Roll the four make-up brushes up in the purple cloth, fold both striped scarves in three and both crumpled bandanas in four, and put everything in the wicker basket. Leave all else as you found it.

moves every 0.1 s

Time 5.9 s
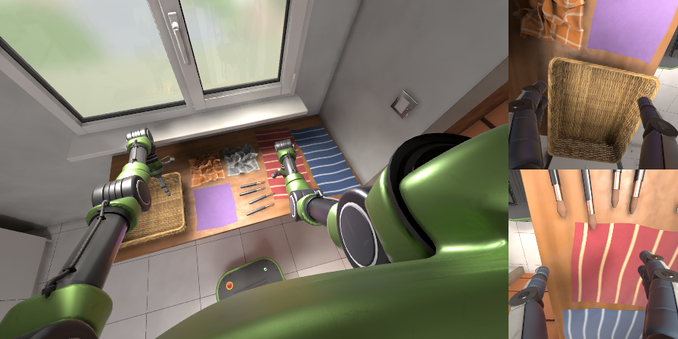C559 R542735374500600500463500593126t500425646i512574647m488574647e543649309 L395702362500600500537500407126t500575645i512426647m488426647e417616302 E478559

R500499499t500501500i500499500m500499500 L501498497t500499500i500501500m500501500
R499500497501500500500t500509500i500491500m500491500 L501504497502500500500t500491500i500509500m500509500
R498501494503500501500t500512500i500488500m500488500 L501513496504500501500t500488500i500512500m500512500
R497502488506500502500t500511500i500489500m500489500 L501526494507500502500t500489500i500511500m500511500
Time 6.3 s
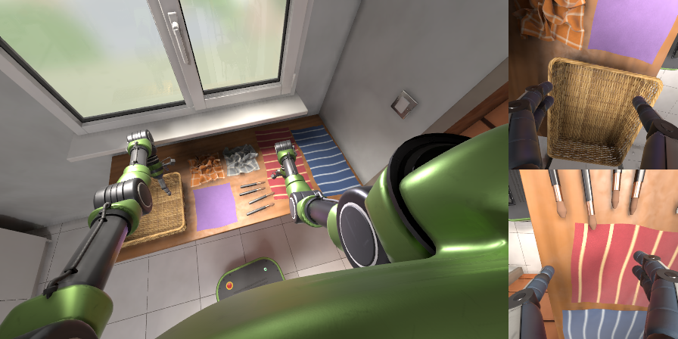C559 R541735373499600502463498593111t500435646i512563647m488563647e543650308 L395705362499600503537503407112t500565646i512436647m488436647e417618301 E478559

R495502481509500503500t500510499i500490499m500490499 L502535490511500504500t500489500i500511500m500511500
R493503473511500503500t500511500i500489500m500489500 L504538484514500504500t500489500i500511500m500511500
R491502466511500503500t500511500i500489500m500489500 L507532477516500505500t500489500i500511500m500511500
R490501459509500503500t500512500i500488500m500488500 L510524466517500505500t500489500i500511500m500511500
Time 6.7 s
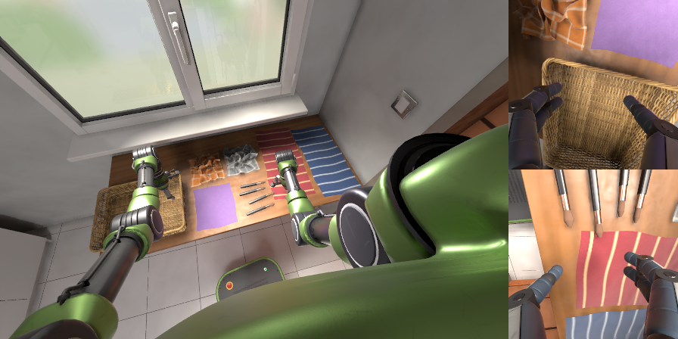C559 R539736366497599512464488592089t500446646i512552647m488552647e544655292 L396716358495599516536516408089t500554646i512448647m488448647e422634287 E478559

R488501453508500502500t500511500i500489500m500489500 L514517453517500505500t500489500i500511500m500511500
R489501452507500502500t500511500i500489500m500489500 L516511445515500504500t500489500i500511500m500511500
R490501454t500512500i500488500m500488500 L517505443513500504500t500489500i500511500m500511500
R492500459503500501500t500512500i500488500m500488500 L517502445511500503500t500489500i500512500m500512500
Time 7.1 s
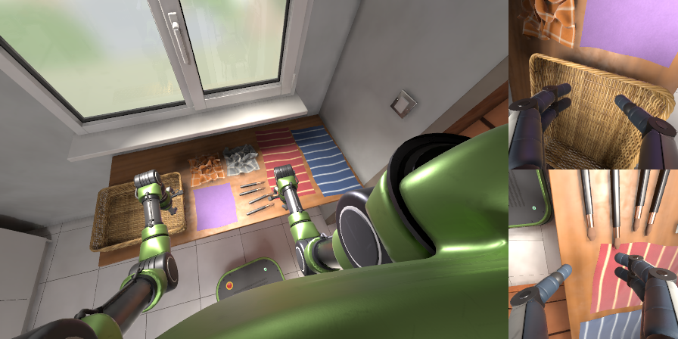C559 R535737351495598520464479591062t500460646i512539647m488539647e546658273 L401721343490594533535534413063t500541646i512460647m488460647e432652260 E478559

R494501464t500512500i500488500m500488500 L517501447508500502500t500488500i500512500m500512500
R495501467t500505500i500496500m500496500 L517500448506500502500t500498500i500501500m500501500
R496501469t500510497i500492498m500492498 L517500448505500502500t500489497i500508498m500508498
R496500469t500505500i500495500m500495500 L516500447505500502500t500495500i500505500m500505500
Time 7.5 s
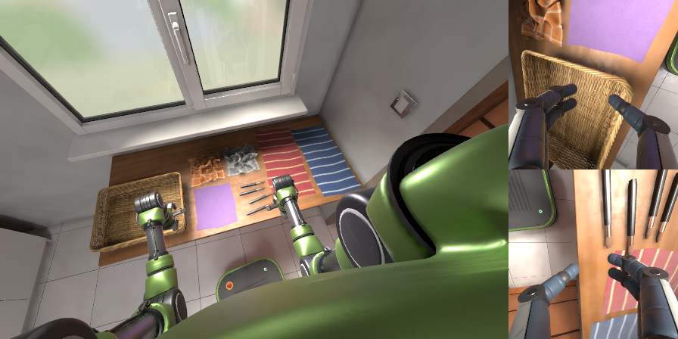C559 R533737340494597522464478591041t500471645i512529647m488529647e549658262 L406721325488590541534543416045t500531645i512469647m488469647e441658237 E478559

R496500469t500508498i500494499m500494499 L516500447505500501500t500489497i500509498m500509498
R496499469t500518494i500486496m500486496 L516500447t500480493i500516496m500516496
R496500468t500504499i500496499m500496499 L516500448t500502501i500500501m500500501
R497500468t500494502i500502501m500502501 L516500449500500500500
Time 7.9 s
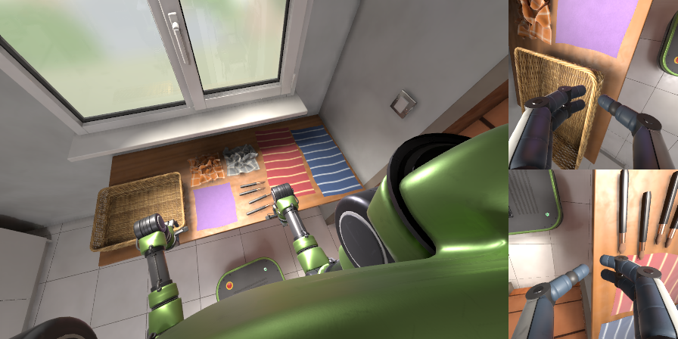C559 R531737328494597522464478591018t500484642i512518644m488518644e551657254 L412721306487588545534547418022t500519643i512479645m488479645e449657219 E478559

R496500469499500500500 L515500449499500500500
R497500470 L515500450i500497500m500497500
R497499471t500498501i500502501m500502501 L515500452
R498500474499500500500 L513499458
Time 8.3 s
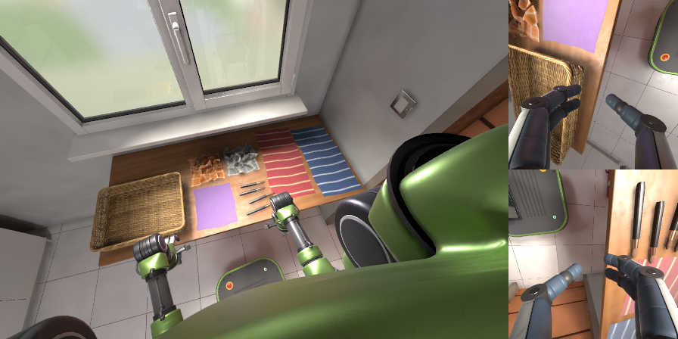C559 R530737318495598521464479591032t500475645i512524646m488524646e555655246 L417721289487589544534546418035t500527646i512475646m488475646e457654204 E478559

R498499480 L510499467499500500500
R499500487 L506500479
R499500494 L503500490
L501500497
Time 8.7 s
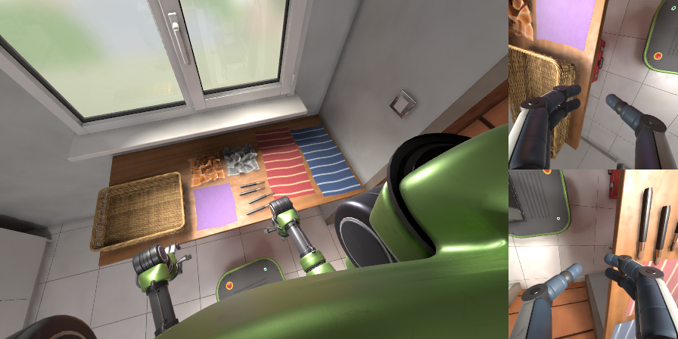C559 R529737314495598520464479591032t500475645i512524647m488524647e558654243 L419721282487589544534545417036t500527646i512474646m488474646e461651198 E478559

hold
hold
hold
B501500500
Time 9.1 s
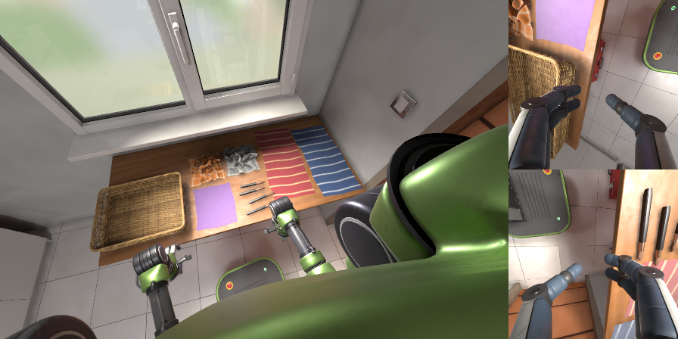C559 R529737314495598520464479591032t500475645i512524647m488524647e558653243 L419721282487589544534545417036t500527646i512474646m488474646e462651198 E478559

B507501498
B519502495
B532504493
B542505490
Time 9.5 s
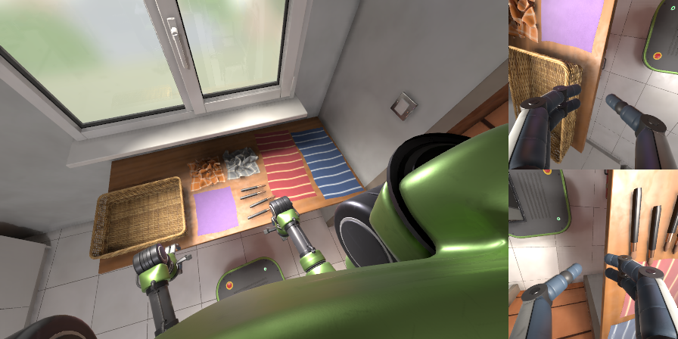C558 R528737316494598521464479591032t500475646i512524647m488524647e557654244 L418721283487589544533546418036t500527646i512474646m488474646e461651198 E478559

B550506488
B555506487
B557506486
B557506486
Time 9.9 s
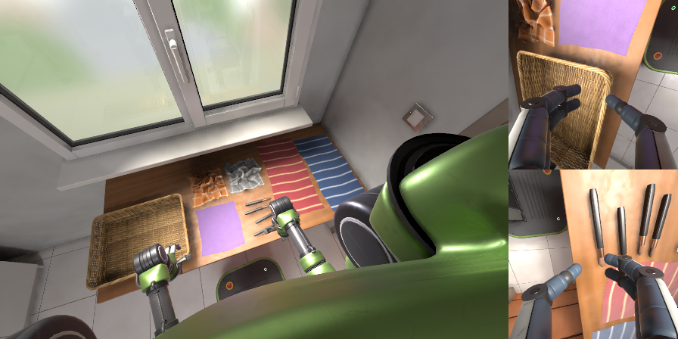C559 R530737314495598520464479591032t500475645i512524647m488524647e560653240 L419721282488589543534545417036t500527646i512474646m488474646e464651194 E478559

B553505487
B546505489
B537504491
B526503494
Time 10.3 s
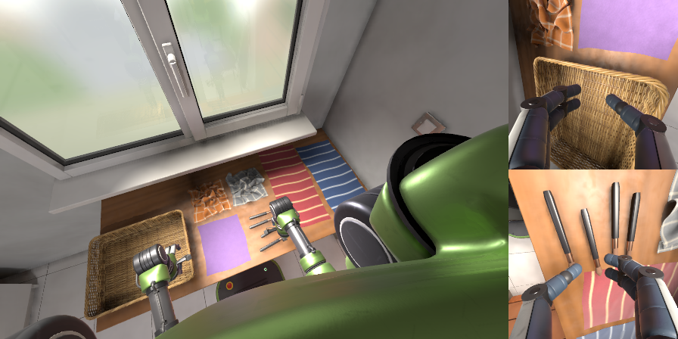C559 R530737313495598520464480591032t500475645i512524647m488524647e559653241 L420721281488589543534545417036t500527646i512474646m488474646e462651196 E478559

B514502497
hold
hold
hold
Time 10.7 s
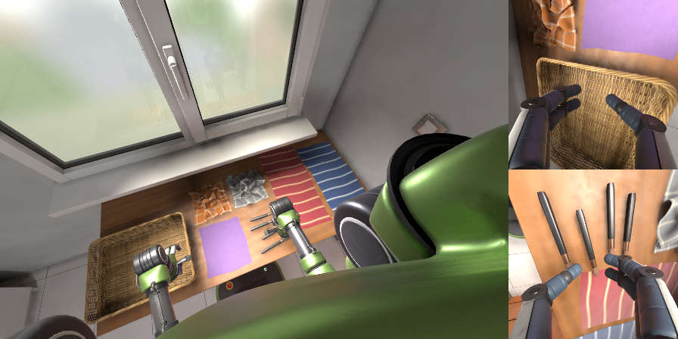C558 R530737314494598520464479591032t500475645i512524647m488524647e558653243 L419721282487589544534545417036t500527646i512474646m488474646e462651198 E478559

hold
hold
hold
hold
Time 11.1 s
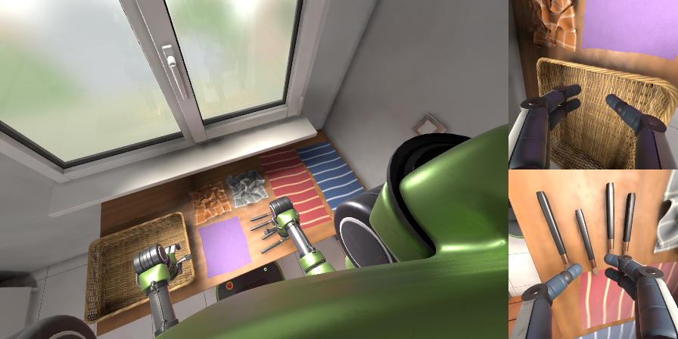C559 R529737314495598520464479591032t500475645i512524647m488524647e558654243 L419721282487589544534545417036t500527646i512474646m488474646e462651197 E478559

hold
hold
E502501
E519509
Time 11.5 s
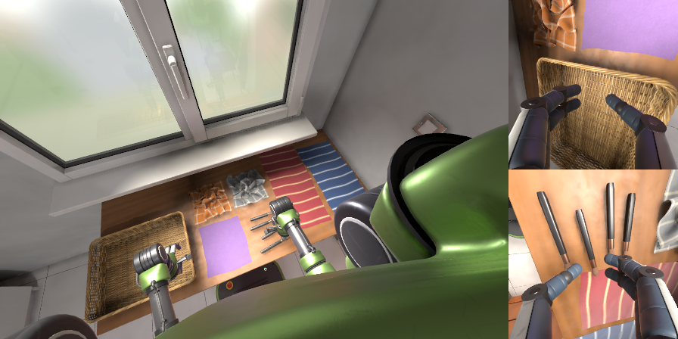C559 R530737314495598520465479591032t500475646i512524647m488524647e558653243 L419721283488589544533545417036t500527646i512474646m488474646e461651198 E479559

E546521
E571533
E579536
E564529
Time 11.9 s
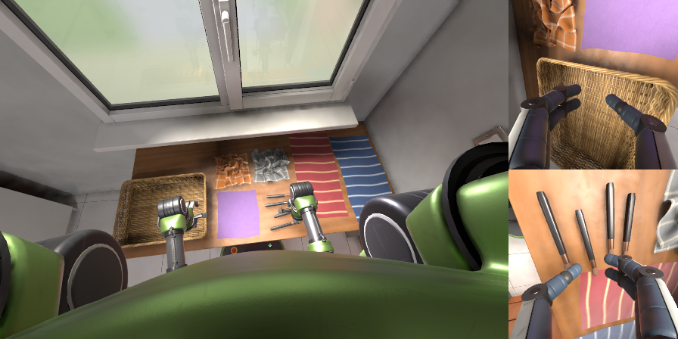C565 R547736306500598521487479597032t500475645i512524647m488524647e557652230 L432720302499589545512545412036t500527646i512474646m488474646e453650210 E492565

hold
hold
hold
hold
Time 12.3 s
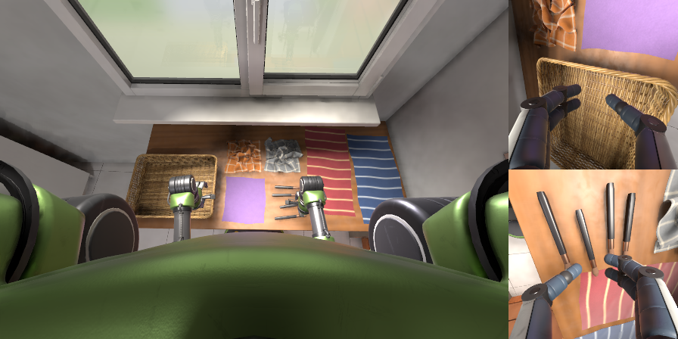C568 R555735300502598521500479598032t500475645i512524647m488524647e556652224 L441719311504589545501545411036t500527646i512474646m488474646e449649217 E500569

hold
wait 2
R500504501498499500500
R500509502496497500500
R499517504492495500500
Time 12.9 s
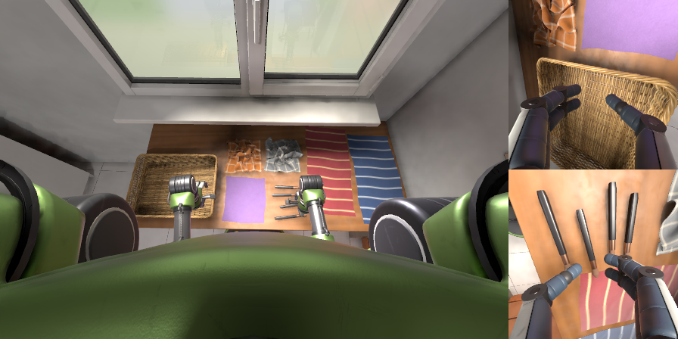C568 R555737301502598518498482598032t500475645i512524647m488524647e556652226 L441719311504589545501545411036t500527646i512474646m488474646e449649217 E500569

R499523505489494501500
R499527506488493501500
R499529505488493501500
R499525503491493500500
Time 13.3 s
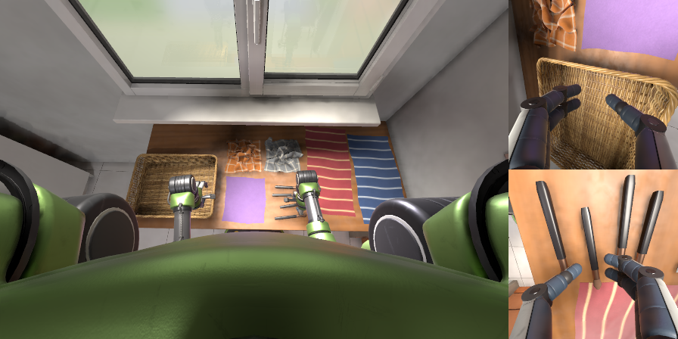C569 R555747302500600504490496599032t500475646i512524647m488524647e555655237 L441719311504589545501545411036t500527646i512474646m488474646e449649217 E500569

R499519502494494500500
R499511500
R499505499498498500500
hold
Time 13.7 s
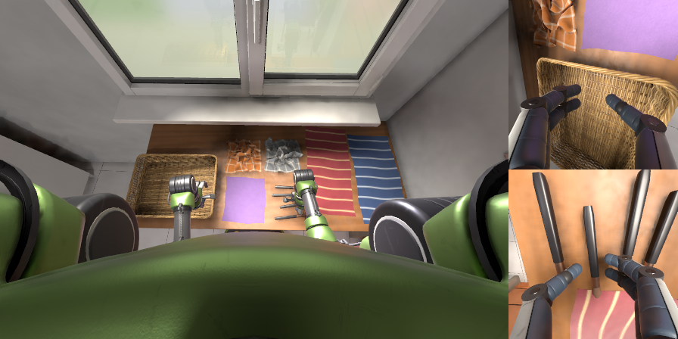C569 R555750302500600500486500599032t500475646i512524647m488524647e556656243 L441719311504589545501545411036t500527646i512474646m488474646e449649217 E500569

hold
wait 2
R500501500
R500502500
R500504500
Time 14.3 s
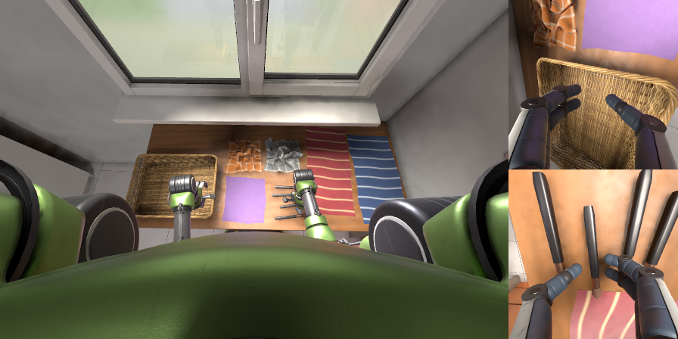C568 R555751302500600500486500599032t500475646i512524647m488524647e556656243 L441719311504589545501545411036t500527646i512474646m488474646e449649217 E500569

R500504500
R500504500
R500504500
R500504500
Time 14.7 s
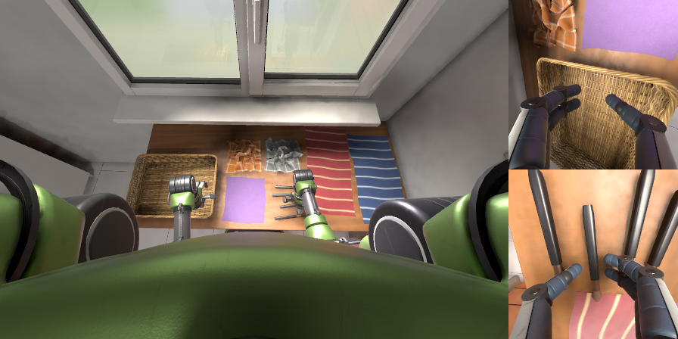C568 R555753303500600500486500599032t500475646i512524647m488524647e555656244 L441719311504589545501545411036t500527646i512474646m488474646e449649217 E500569

R500504500
R500504499
R500504499
R500504499
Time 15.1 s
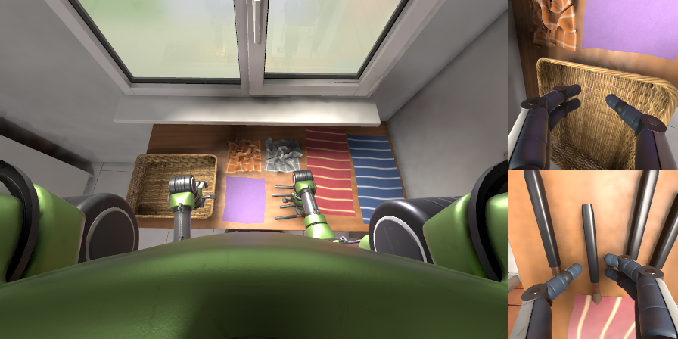C568 R555754303500600500486500599032t500475646i512524647m488524647e555656245 L441719311504589545501545411036t500527646i512474646m488474646e449649217 E500569

R500504500
R500504500
R500504500
R500504500
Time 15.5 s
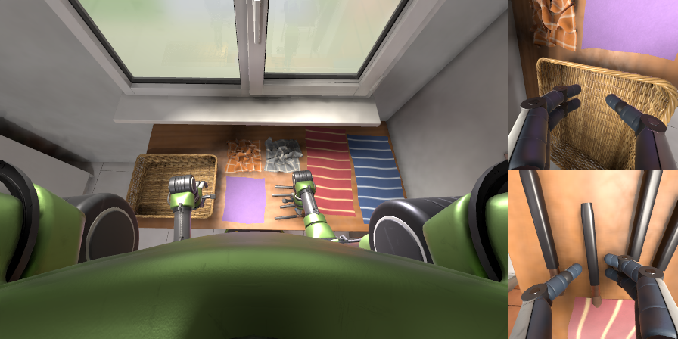C568 R555755303500600500486500599032t500475646i512524647m488524647e555656246 L441719311504589545501545411036t500527646i512474646m488474646e449649217 E500569

R500504500
R500500499
hold
hold
